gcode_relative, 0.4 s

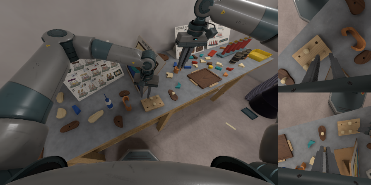R 580 -240 257, 0 0 -100, -6 100 0, 8. L 490 -40 89, 0 0 -100, 17 98 0, 30. Base. Head 0 52. Camera 132 -2 580, 62 0 -79, 0 -100 0

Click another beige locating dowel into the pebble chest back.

T1 G91 G1 X0.0 Y0.0 Z0.0 A0.0 B0.0 C0.0 S0.0
T2 G91 G1 X0.2 Y-1.4 Z-35.4
